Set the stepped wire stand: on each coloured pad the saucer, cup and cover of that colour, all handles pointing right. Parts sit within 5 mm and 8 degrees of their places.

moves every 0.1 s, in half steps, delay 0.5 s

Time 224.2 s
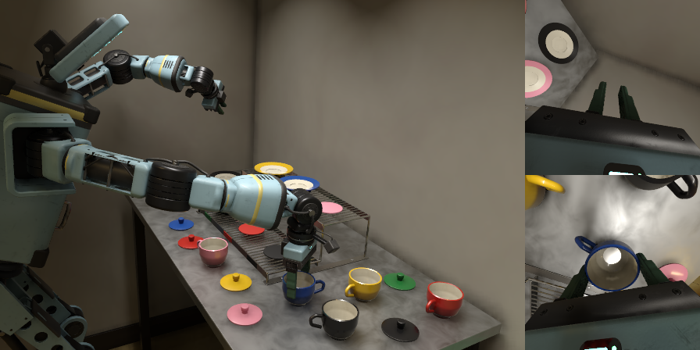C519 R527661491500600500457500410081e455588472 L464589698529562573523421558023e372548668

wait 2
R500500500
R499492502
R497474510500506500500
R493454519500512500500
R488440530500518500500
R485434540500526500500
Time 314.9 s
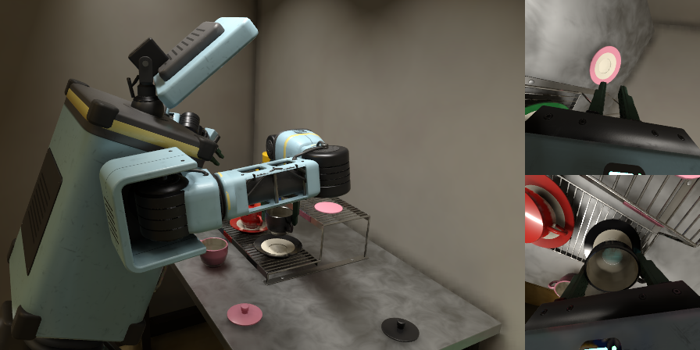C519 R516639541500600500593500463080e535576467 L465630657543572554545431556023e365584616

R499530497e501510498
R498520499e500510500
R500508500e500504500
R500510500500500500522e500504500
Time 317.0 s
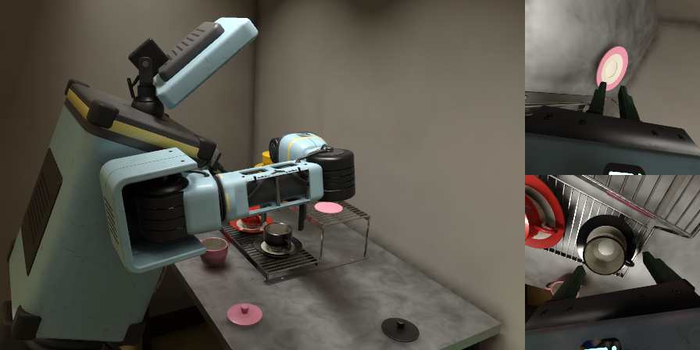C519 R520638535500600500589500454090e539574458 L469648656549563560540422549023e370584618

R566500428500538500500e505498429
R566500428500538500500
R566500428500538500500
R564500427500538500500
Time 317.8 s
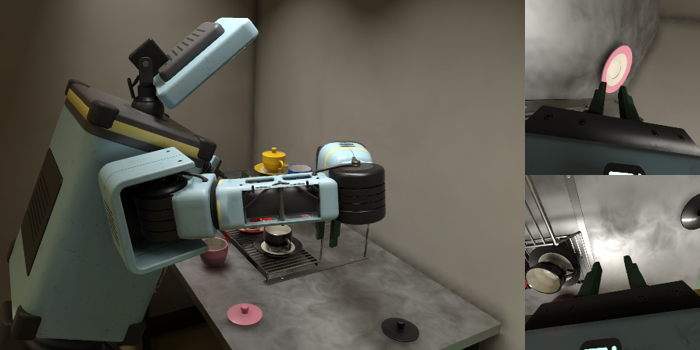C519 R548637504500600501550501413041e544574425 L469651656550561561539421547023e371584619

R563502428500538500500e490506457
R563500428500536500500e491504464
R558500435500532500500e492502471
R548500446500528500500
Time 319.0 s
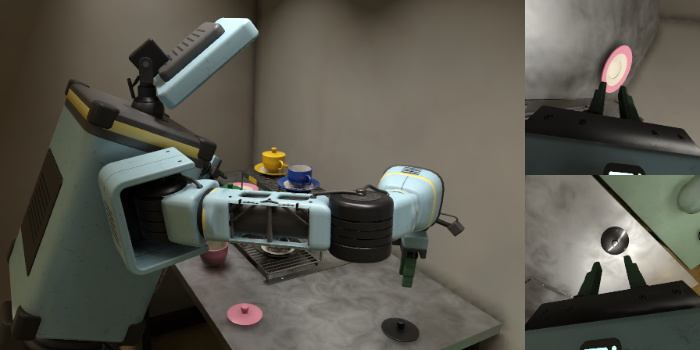C519 R584637465500600500481500402041e539576402 L469651656550561561539421547023e371584619

L502506501
L503512504
L505522507e513508502
L510530511
R500500500 L515538516
L519536520
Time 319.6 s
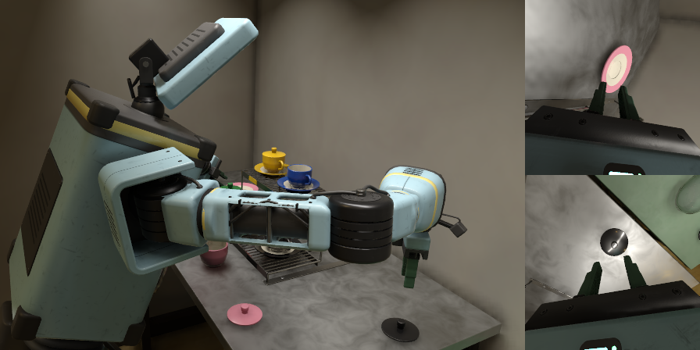C519 R584637465500600500481500402041e539576403 L469651656550561561539421547023e372584619

L518534522
L518528522498500499500
L517518519
L516510517
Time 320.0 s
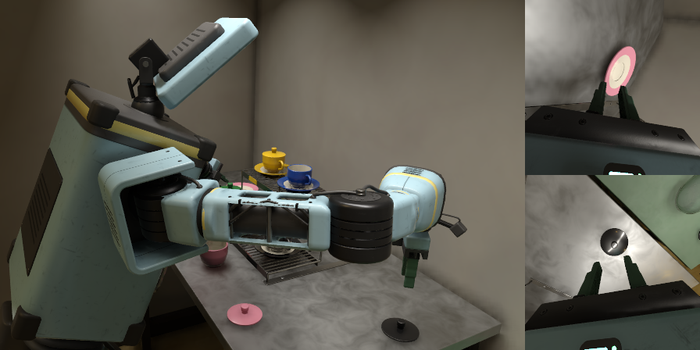C519 R584637465500600500481500402041e539576403 L471657658550561561539421547023e377586620

L509506513
L505504507
L503502504
hold
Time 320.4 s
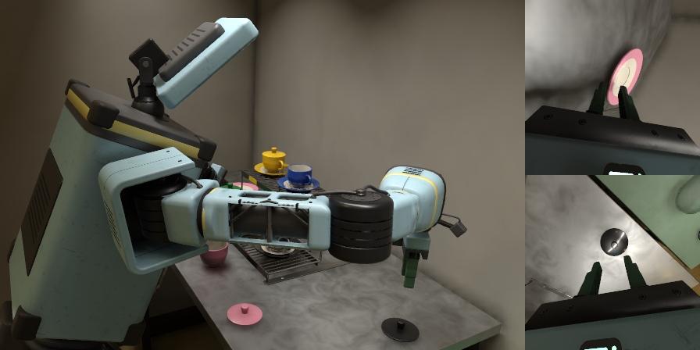C519 R584637465500600500481500402041e539576403 L475664663550562560539421548023e384587622

hold
L500500500500500500477
hold
hold
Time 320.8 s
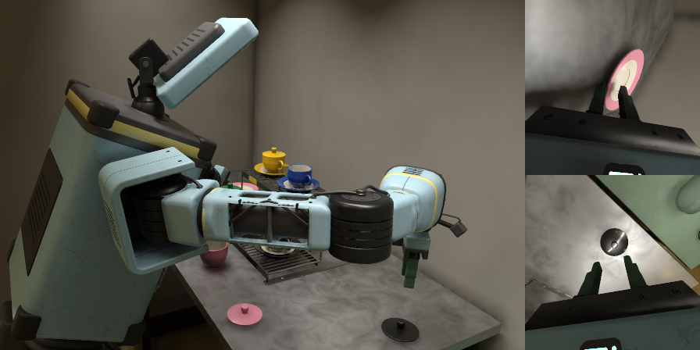C519 R584637465500600500481500402041e539576403 L477665665550562560539421548023e386587622

hold
L498504499
hold
hold
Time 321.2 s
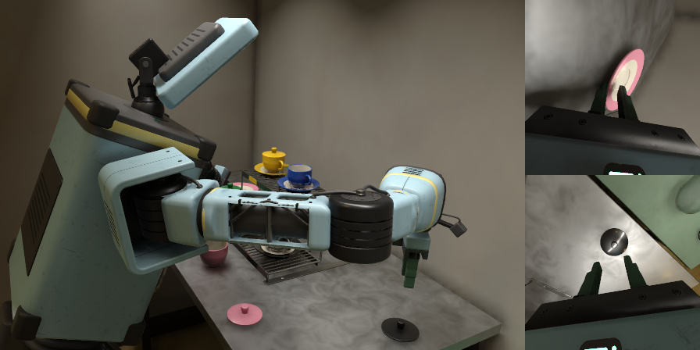C519 R584637465500600500481500402041e539576403 L478665665550562560539421548008e386587622

L498500499499500502500
L499490502503500499500
L502474505504500497500
L504460506504500495500
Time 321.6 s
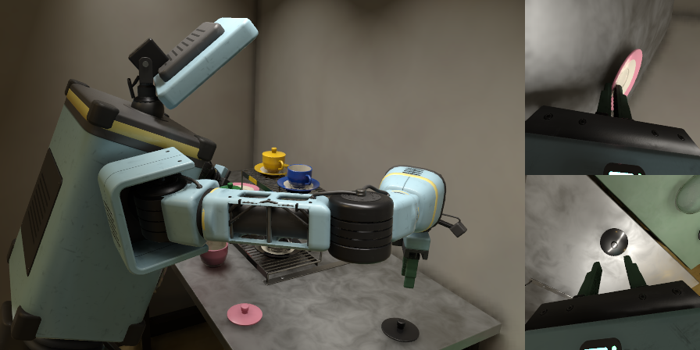C519 R584637465500600500481500402041e539576403 L478664665551560561538420547006e386588622

L506444505504500495500
L510426503506500496500
L511414496505500498500
L512406488504500497500
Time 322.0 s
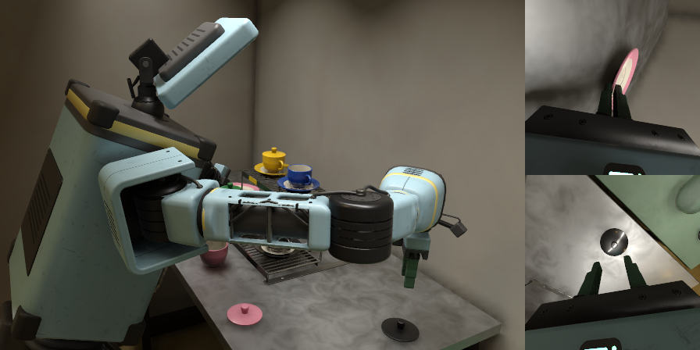C519 R584637465500600500481500402041e539576403 L478661666552558563536418545004e384587622

L515400478502502496500
L517400470
L520398463501502498500
L524402456500504500500
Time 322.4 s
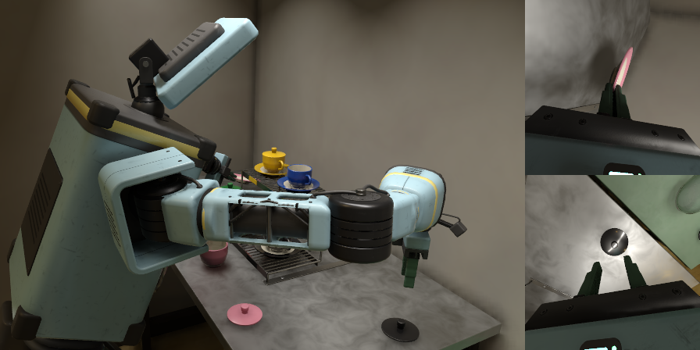C519 R584637465500600500481500402041e539576403 L480646666553554565535416542003e380585621

L527408449
L531414440501504498500e525472508
L536426431501506498500
L539434423
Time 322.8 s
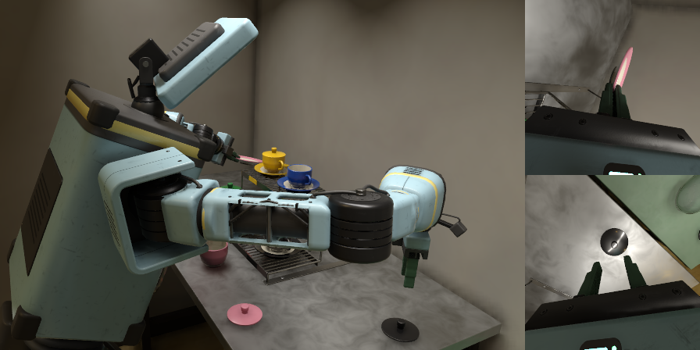C519 R584637465500600500481500402041e539576403 L483624660555553564534415541003e376582620

L543446416500506500500
L547454412500506500500
L549468408501506498500e566462501
L548480405501506498500e572462497
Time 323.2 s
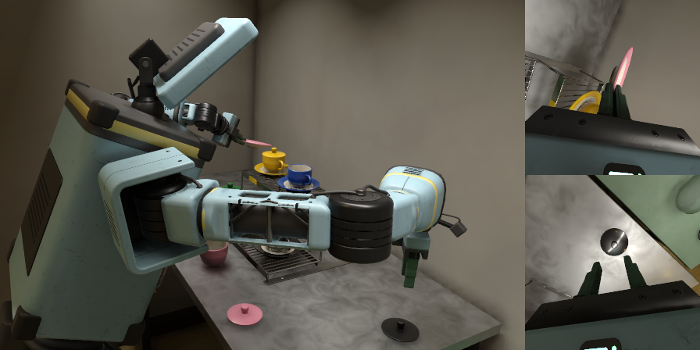C519 R584637465500600500481500402041e539576403 L490605647557554562535416540003e381576621

L549492404500506500500e578470495
L550502402500508500500e588472487
L550510402501508498500
L550514402501506498500
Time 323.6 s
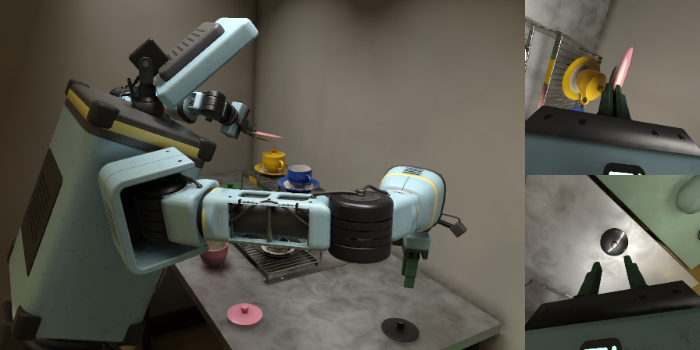C519 R584637465500600500481500402041e539576403 L500596628559554560537416539003e394569622

L550516402500506500500
L550512402500508500500e596484462
L550514402501508498500e595486455
L549514404501506498500e593490450
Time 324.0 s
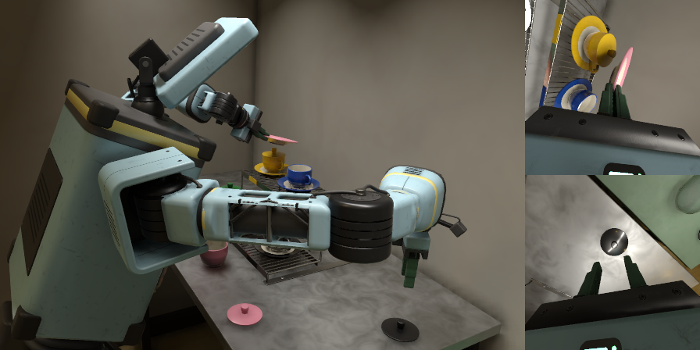C519 R584637465500600500481500402041e539576403 L510596606562554557539416537003e413563620

L550516402501506498500e591494444
L549522404501506498500
L545532406500508500500
L543542412500508500500
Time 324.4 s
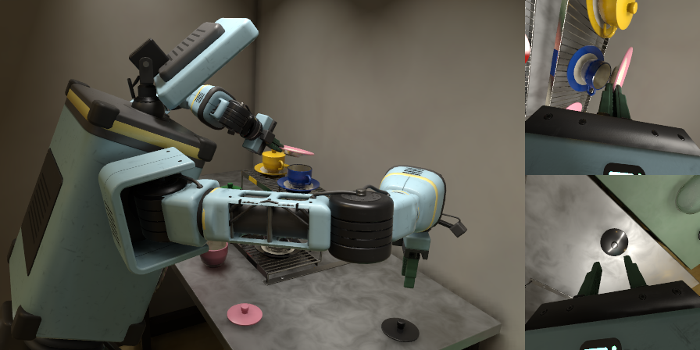C519 R584637465500600500481500402041e540576403 L521599585565554554541416535003e434560613

L538544425
L530548439501504498500e552526447
L520540459e533516465
L511526477
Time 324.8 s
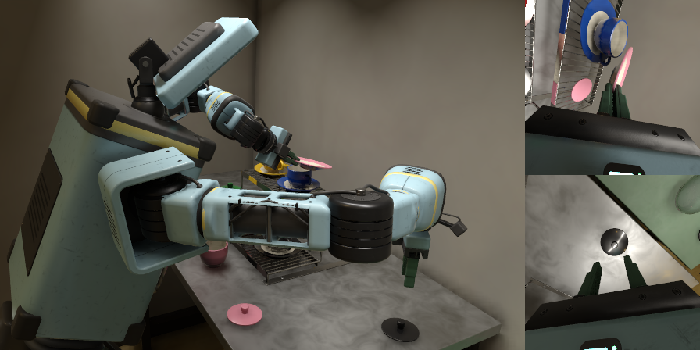C519 R584637465500600500481500402041e539576403 L532605563567553551542416533003e454561600

L504512491
hold
hold
hold
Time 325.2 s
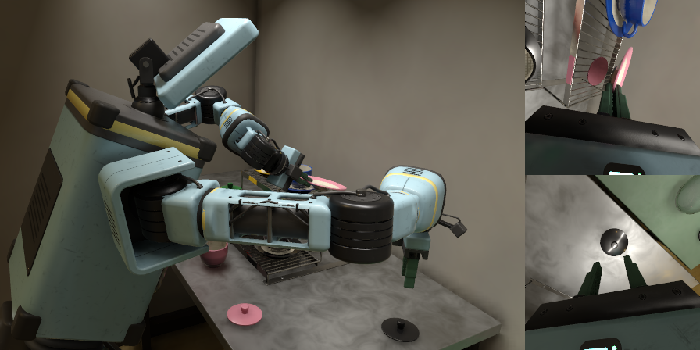C519 R584637465500600500481500402041e540576403 L539614550569553549543415531003e465566589

hold
L503504504
L508510506502500501500
L513516511
L515522510
L514530511
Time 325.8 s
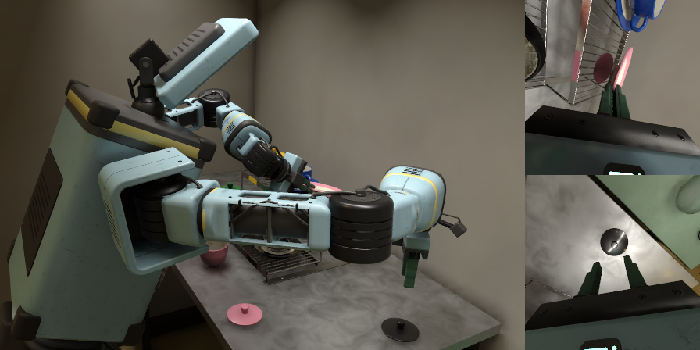C519 R584637465500600500481500402041e540576403 L540616549569553549543415532003e466567588

L513534511
L506532505499500502500
L500530500
L497528496498502504500
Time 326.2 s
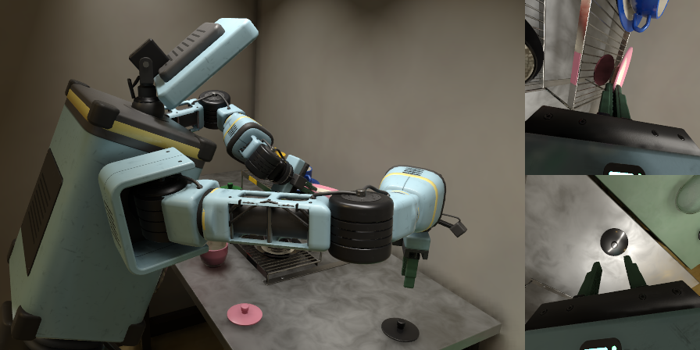C519 R584637465500600500481500402041e540576403 L542620551569553549543415531003e467570588

L495530497
L496526498497500507500
L500520500497500507513
hold
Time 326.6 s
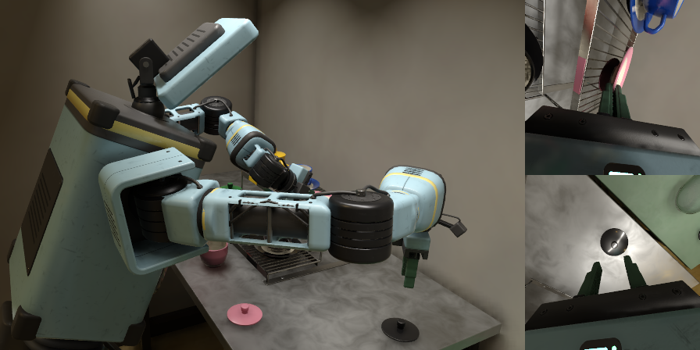C519 R584637465500600500481500402041e540576403 L544626552569553550543415531003e467574588

hold
L498500499
hold
hold
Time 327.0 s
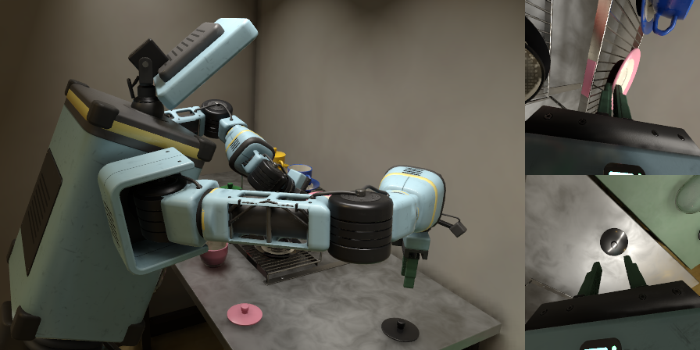C519 R584637465500600500481500402041e540576403 L543630551569554549544416531009e468576588

hold
R501512498 L496496498
R499526497500502500500 L490492493
R497542496 L483482490e498482499
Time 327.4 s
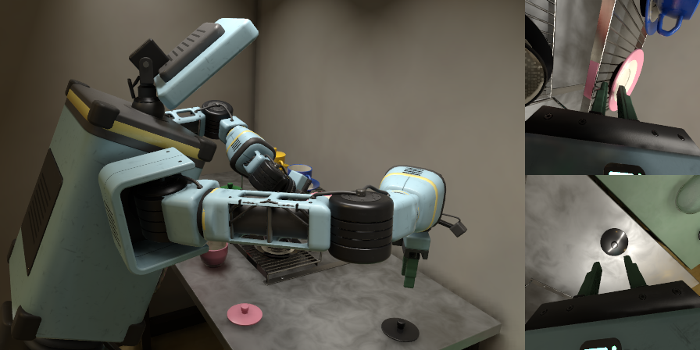C519 R584637465500600500481500402041e540576403 L543630551568556548546417532018e468576588

R495548496498502499500 L473474487497498501500
R498542495 L461472492494496504500
R497532496 L449476500488492507522
R498518499 L437484516483488512500
R500506500 L428498530480486515500
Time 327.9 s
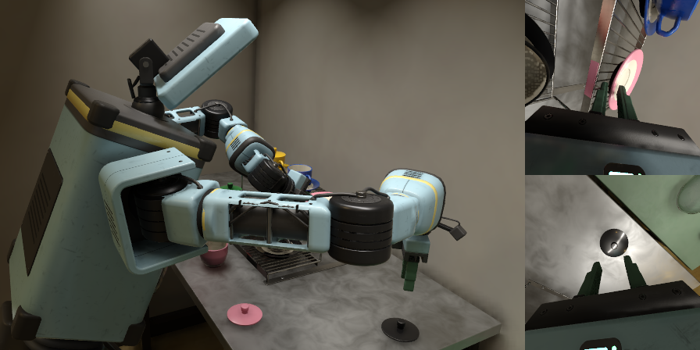C519 R584641465500600501480500402041e540578402 L541629550567556548546417532018e467574588

L421510540476482517500e452504553
L417516542473480518500e445504554
L417518544475478519500
L417518544477478520500
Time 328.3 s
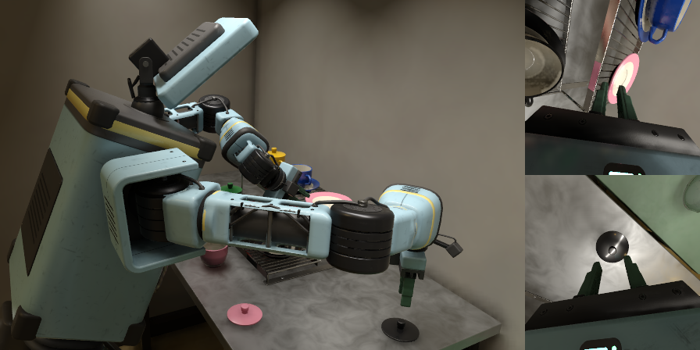C519 R583649464500600500479500402041e540581402 L532624549563562547547421539029e463572593

L415520543476476522500
L415518543476476522500
L415516543479476521500
L416516541481474522500e426506538
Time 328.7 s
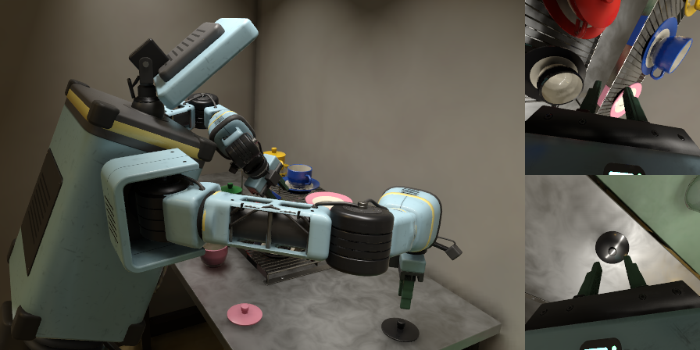C519 R583650464500600500479500402041e540581402 L514626558548577542550437559040e451573605

L416514541482474523500e424504534
L416514541482476524500e423506527
L415514543482474524500
L415514543484474523500
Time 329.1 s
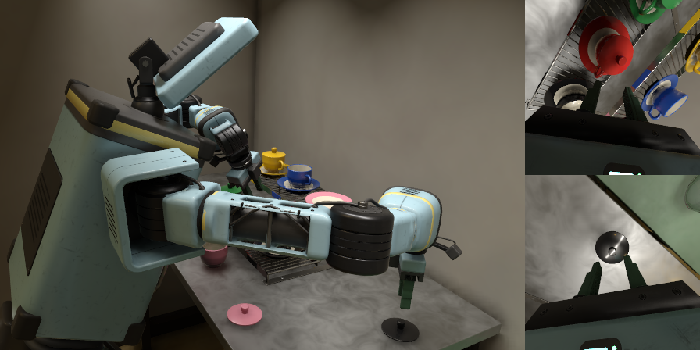C519 R583650464500600500479500402041e540581402 L496629567529590534546456577040e436576615

L416512541486474524500
L416512540488474525500
L416512541490474526500
L417510542490476526500
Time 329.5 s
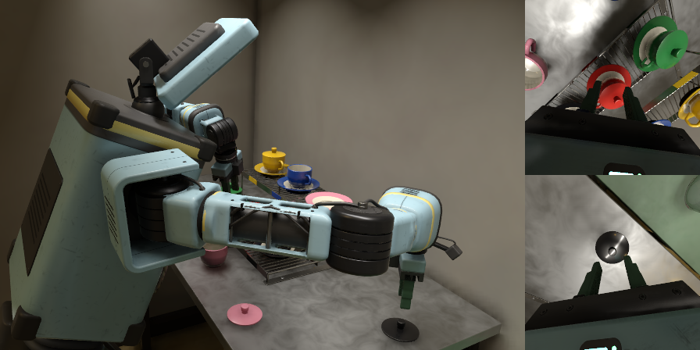C519 R583650464500600500479500402041e540581402 L477633577507597523535475590040e418578621

L426508538490478524500
L437508529492480521500
R500500500 L456506521495486515500
L473504514497492510500
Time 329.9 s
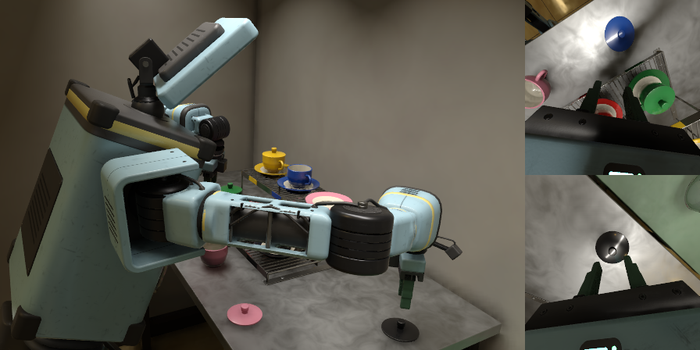C519 R583650464500600500479500402041e540581402 L458636586486598512520491598040e400581624

L488502506
hold
hold
R500508500 L500498500
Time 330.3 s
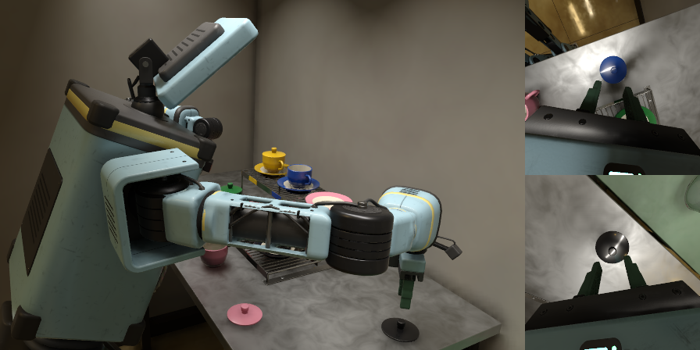C519 R583650464500600500479500402041e540581402 L443637593469595502504500600040e388582623

R500516500
R500528500 L500500500
R502536501e502508505
R500544500e503510508
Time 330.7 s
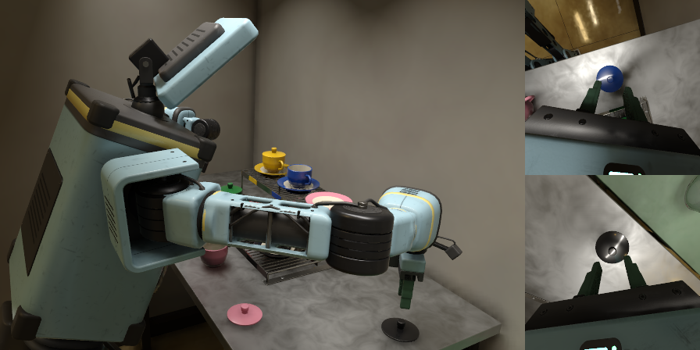C519 R583650464500600500479500402041e540581402 L441638594466594500502500600040e387583623

R500546500
R500542500
R500534500501500498460
R500522500
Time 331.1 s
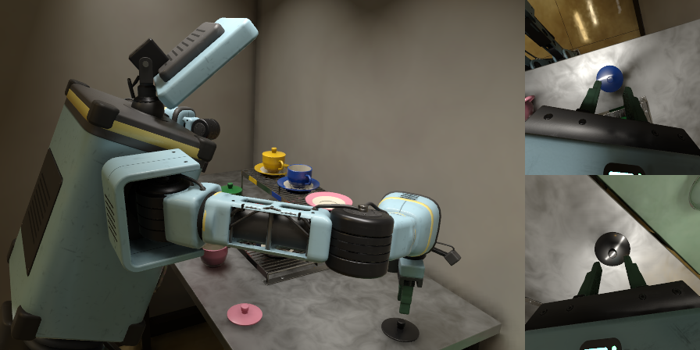C519 R583655464500600500479500402041e540583403 L441638594466594500502500600040e387583623

R500512500
hold
hold
hold
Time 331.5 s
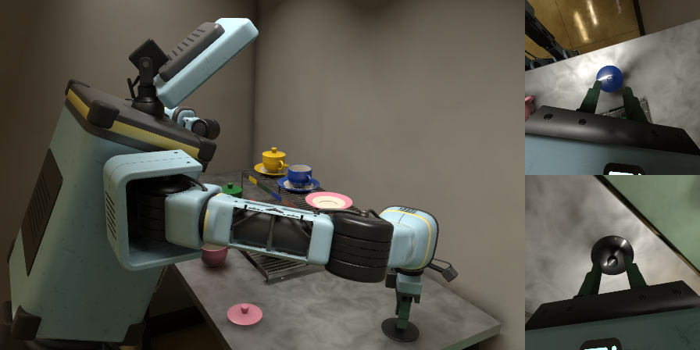C519 R583664464500600500479500402033e540586404 L441638594466594500502500600040e387583623

R500498500
R498488504
R490472511500502500500
R480460524500504500500
R467450540500506500500
R455446556499508502500e505472518
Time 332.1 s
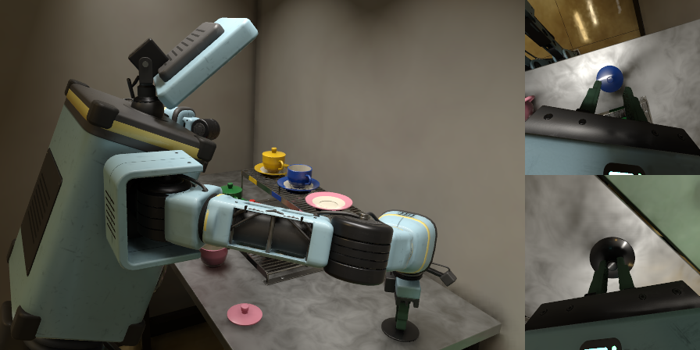C519 R583665464501600500479500402018e540587404 L440638594466594500502500600040e387583623

R444450566499508502500e508472526
R438452572500508500500e509474533
R435452575500510500500e509478540
R434446577502510501500e509474546 Le500492500
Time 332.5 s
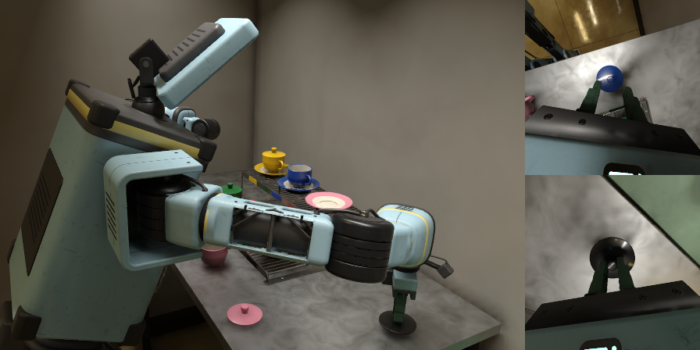C519 R580659468501600500477500403018e541584405 L441638594466594501502500600040e387583623

R435452575502510501500e508476553
R437450576500510500500e506476556
R435454575500510500500e504472562
R435452575500510500500
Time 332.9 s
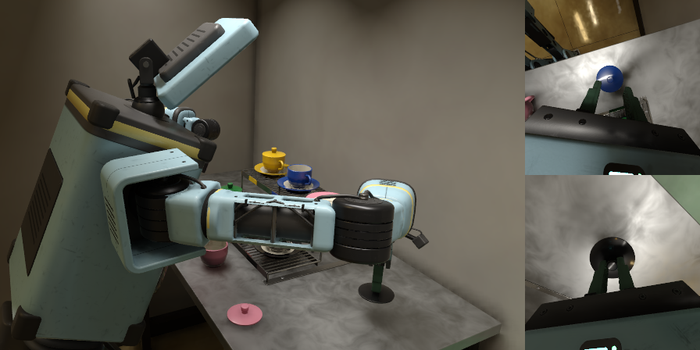C519 R568648482501600500471500404018e542578412 L441638594466594501502500600040e387583623

R434454577502510501500
R433462579502510501500
R433472579500510500500e489476582
R432484581500510500500
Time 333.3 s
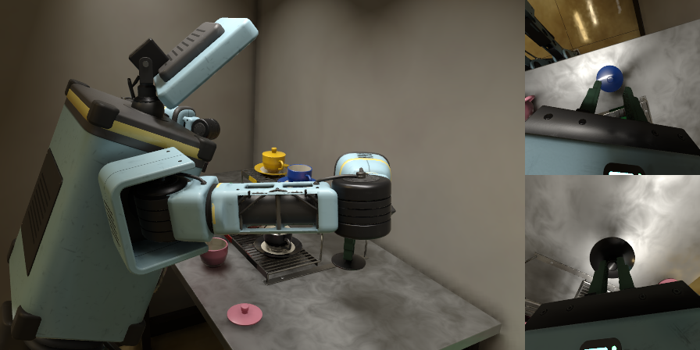C519 R553637498500600500464500407018e544572424 L441638594466594501502500600040e387582623

R431494582500510500500
R430504581500510500500
R437508572502508501500e475500579
R449508560502506501500e477500562
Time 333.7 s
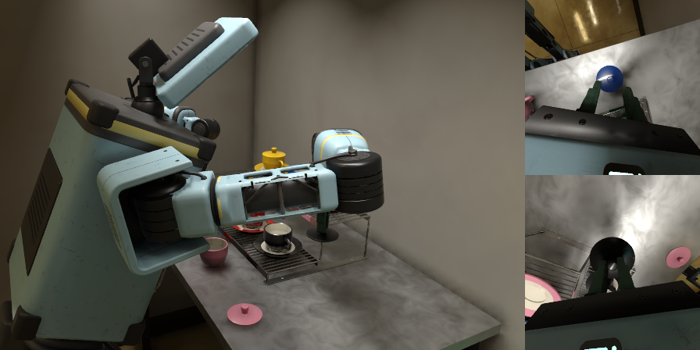C519 R538628515500600500456500410018e542567441 L441638594466594501502500600040e387582623

R464504543502506501500e482498542
R476502526
R489500513
hold
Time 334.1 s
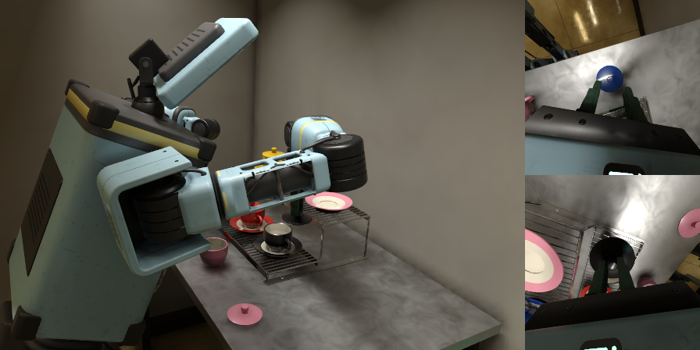C519 R523627533500600499450500414018e537567459 L441638594466594501502500600040e387582623

hold
hold
R499506497
R499514497
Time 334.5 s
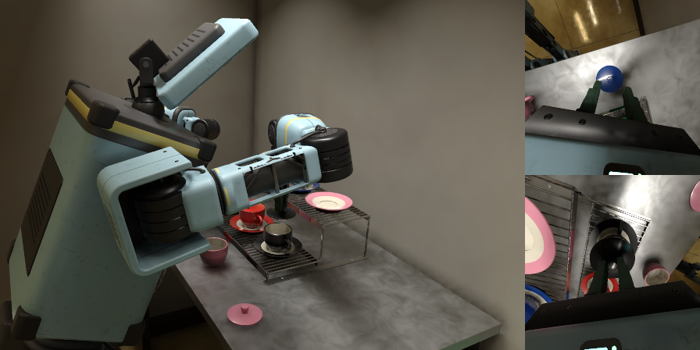C519 R516628541500600500447500415018e534567467 L441638594466594501502500600040e387582623

R499524497
R496530498
R496536498
R498536499499500497500
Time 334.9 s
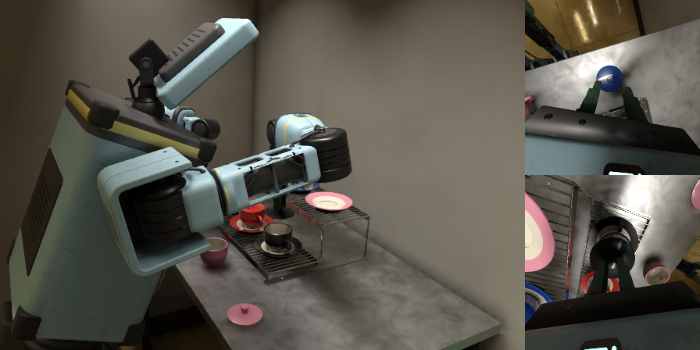C519 R516629541500600500447500415018e534567466 L441638594466594501502500600040e387582623

R499530497
R498520499500500500500
R500510500
R500506500500500500516
